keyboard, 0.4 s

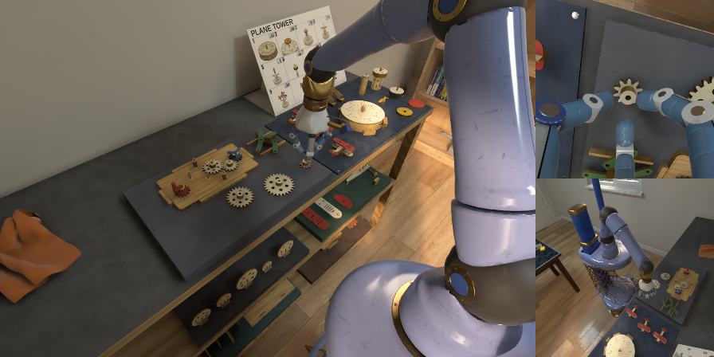R 114 530 635, -1 100 1, -90 -1 -43, 26, tips 0 -21 147, 18 11 146, -18 11 146. Base. Camera 606, 0 71 71, 100 0 0

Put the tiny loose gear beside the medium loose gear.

> a2 f22 s1 x1 thumb 0 1 0 index -2 0 0 middle 1 -1 0
